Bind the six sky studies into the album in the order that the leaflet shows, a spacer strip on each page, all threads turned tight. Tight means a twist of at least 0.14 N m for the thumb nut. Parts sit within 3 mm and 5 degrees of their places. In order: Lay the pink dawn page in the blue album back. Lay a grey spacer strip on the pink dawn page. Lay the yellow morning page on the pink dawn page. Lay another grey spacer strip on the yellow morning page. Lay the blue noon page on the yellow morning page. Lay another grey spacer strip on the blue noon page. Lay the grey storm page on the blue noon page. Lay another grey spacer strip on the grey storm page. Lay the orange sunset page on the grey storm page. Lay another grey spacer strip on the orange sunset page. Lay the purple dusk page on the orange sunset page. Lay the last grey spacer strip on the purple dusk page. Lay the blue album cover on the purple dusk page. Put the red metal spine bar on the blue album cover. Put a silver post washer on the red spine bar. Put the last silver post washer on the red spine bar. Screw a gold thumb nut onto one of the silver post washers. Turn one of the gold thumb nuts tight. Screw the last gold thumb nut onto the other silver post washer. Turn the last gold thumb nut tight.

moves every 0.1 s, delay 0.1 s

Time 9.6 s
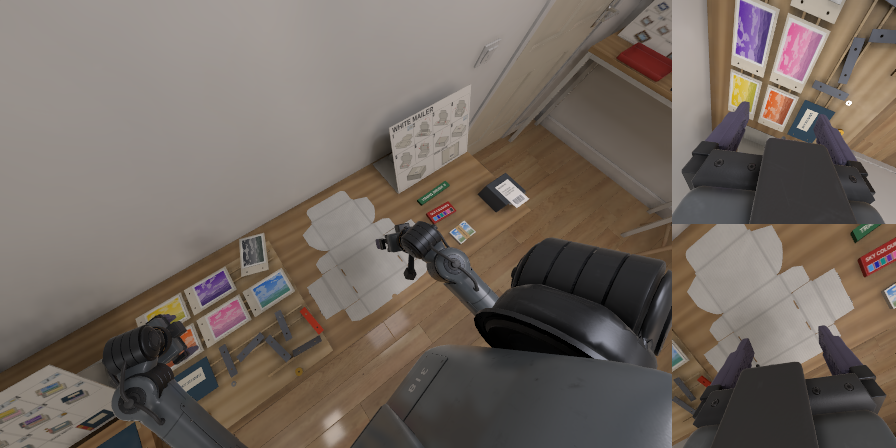C567 R548684316495594533598498520094e607633227 L397684247484598510566518427094e469648183 E454567

B508511461
B507510468
B505508474
B504506481
B502504487
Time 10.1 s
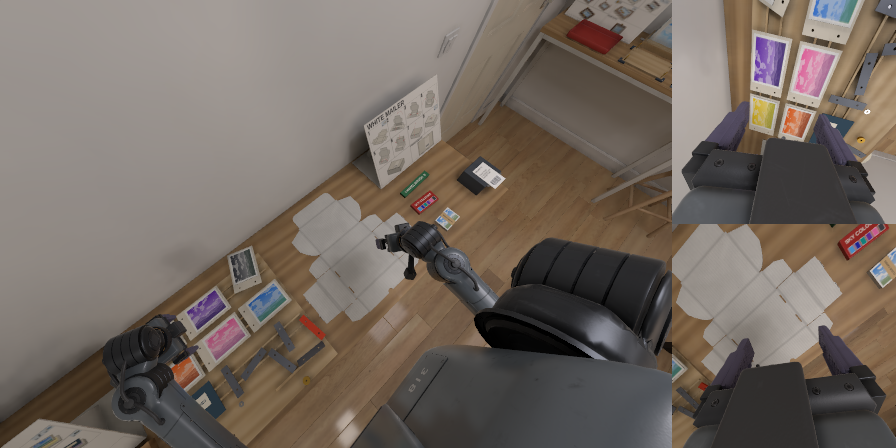C567 R548686319495594533598499519094e607634230 L397686250484598510566518427094e470650186 E454567

hold
hold
hold
hold
hold
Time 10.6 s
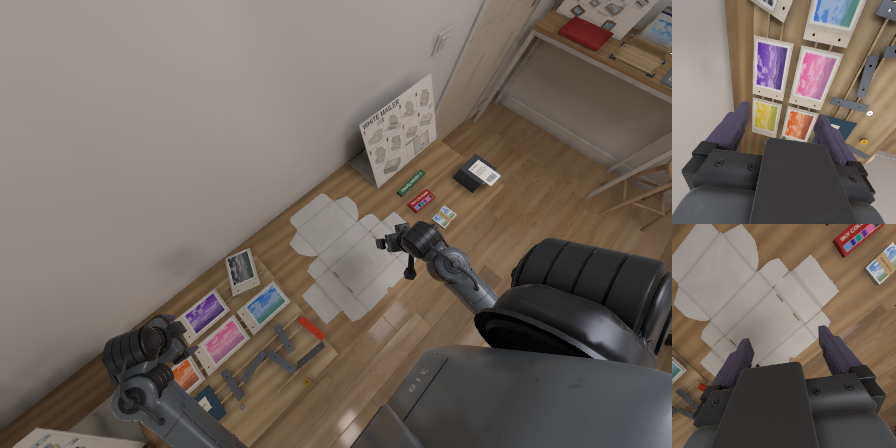C567 R548686319495594533598498520094e607634230 L397686249484598510567518428094e470650186 E454567

hold
R500503500e500503500 L500503500e500503500
R500510500e500510500 L500510500e500510500
R500518500e500517500 L500518500e500517500
R500523500e502520502 L500524500e499521498
R500526500e504520504 L500526500e499521497
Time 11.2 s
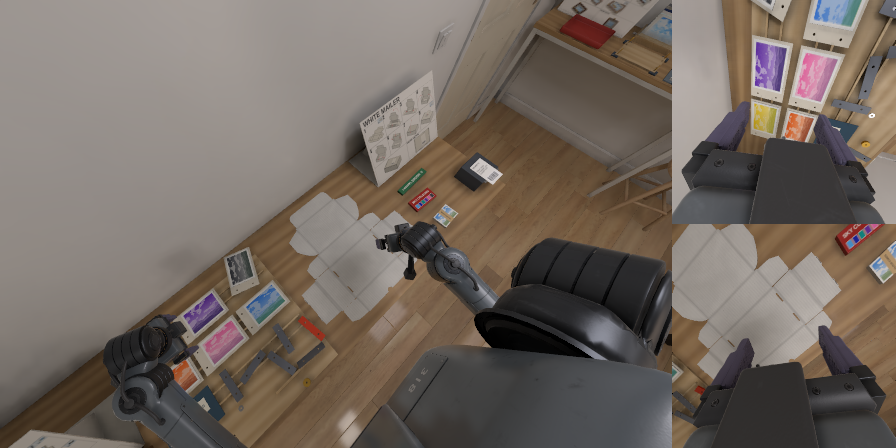C567 R546690316495594533598498520094e605638227 L395690246484598510567518428094e468653182 E454567

R500523500e502520502 L500522500e500520499
R500520500e500520499 L500520500e500520500
R499519499e499520499 L500519500e500520500
R500520499e500520500 L500520500e500520500
R501519500e500520500 L500519500e500520501
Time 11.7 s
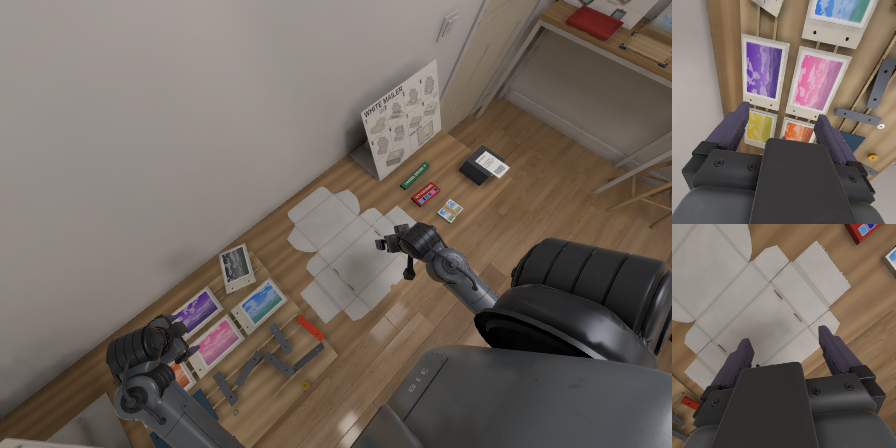C567 R546689315495594533598498519094e606635227 L395689247484598510566518427094e467651182 E454567

R500516500e497521497 L500516500e501520502
R499510500e494518495 L500510500e501516503
Re497509498
hold
hold
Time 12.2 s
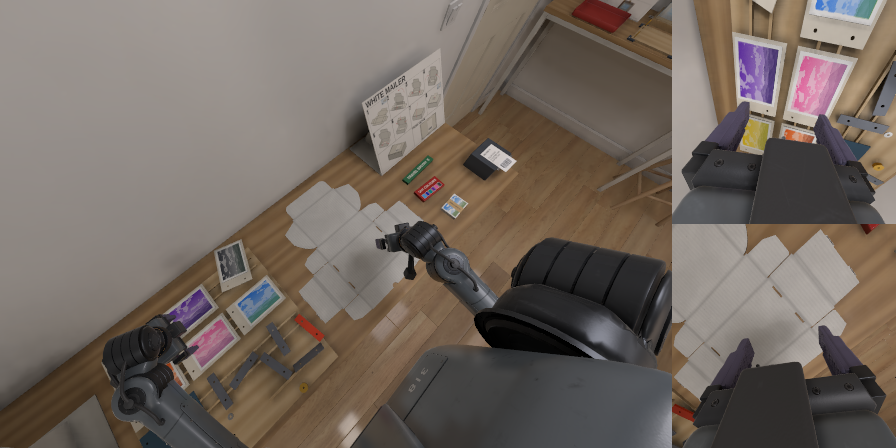C567 R547689316495594533598499520094e606637227 L396689247484598510566518428094e469653183 E454567

hold
hold
L500500500 E505500
E521500
E547500
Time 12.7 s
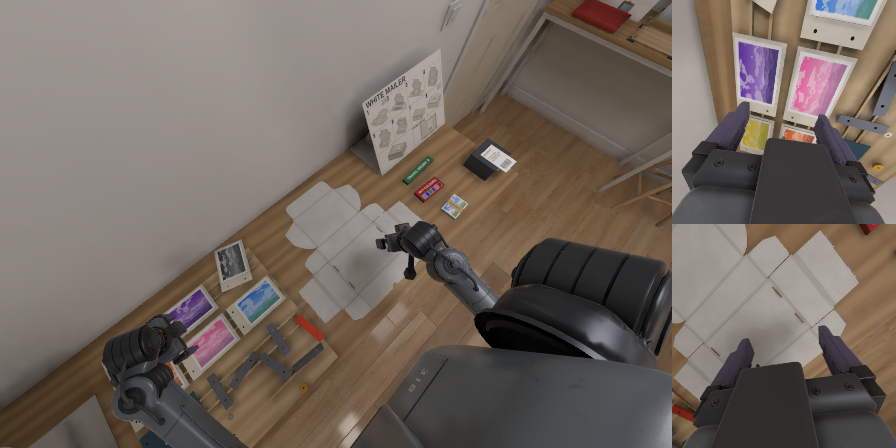C567 R547689316495594533598498520094e606637227 L396689247484598510566518427094e469653183 E455567

E578499
E607499
E631499
E648499
E658499
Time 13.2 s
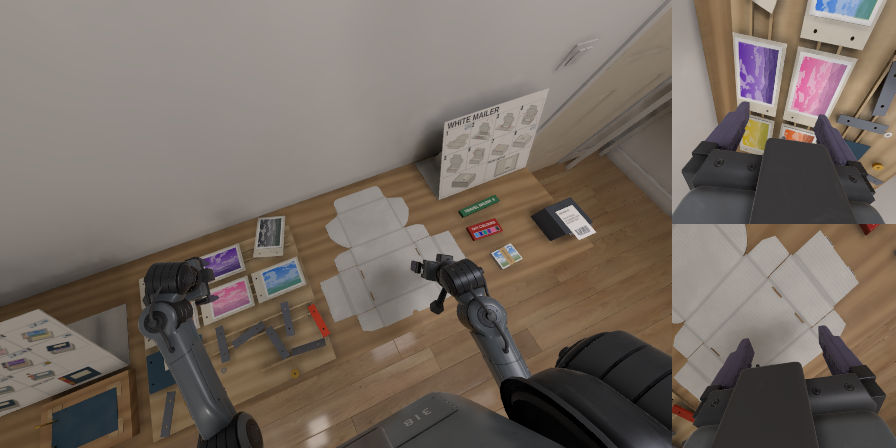C567 R571686296507594533599498485094e596634192 L406686283489598515537518409094e452650198 E475567

E660499
E653499
E639499
E617499
E590499
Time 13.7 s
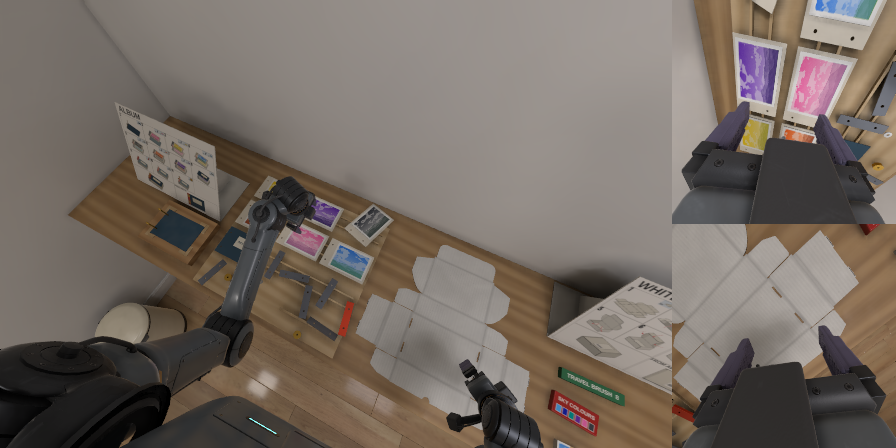C566 R589687218529594516552498415094e526635131 L473687336504598518455518413094e438651245 E528566

E557499
hold
hold
hold
hold
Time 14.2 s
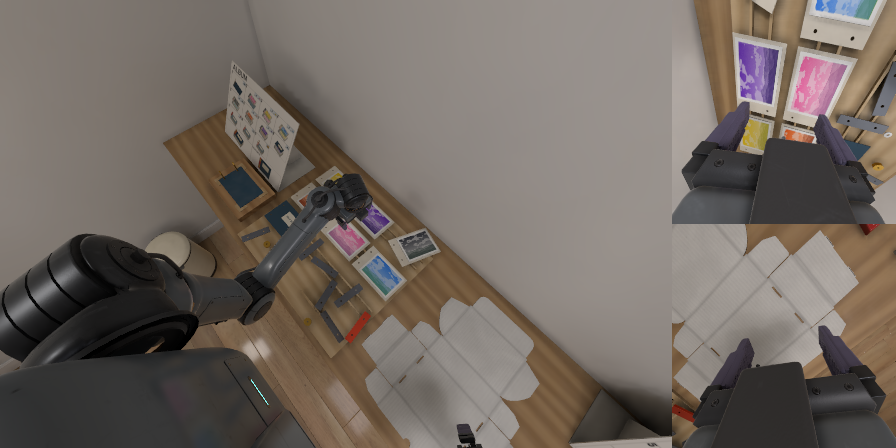C565 R576691188533594504516498401094e485639132 L513691341511598515425518437094e446655271 E547566

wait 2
L499502500
L496510496498500502500
L491519491495500503500
L488526488493500505500
L487530486492499506500
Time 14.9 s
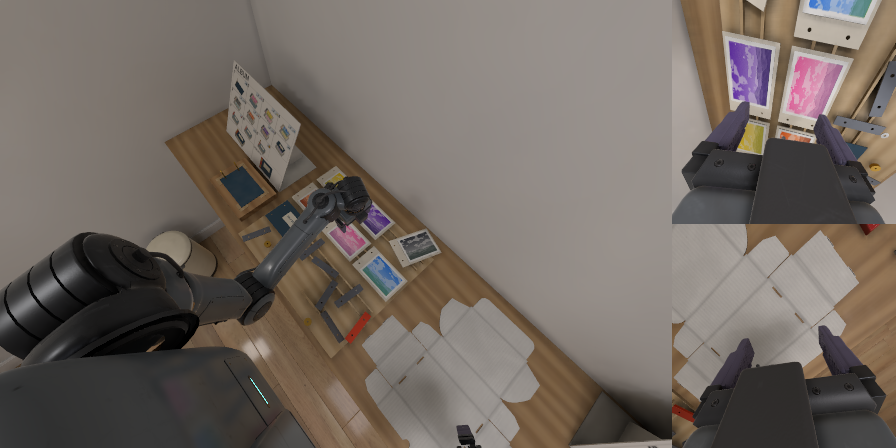C565 R576691187533594503515498401094e484639132 L512695340509599512424514437094e446655271 E547566

R500500500 L488526489493499505500
L491519492495500503500
L494512495497500502500
L497507496
L499503498
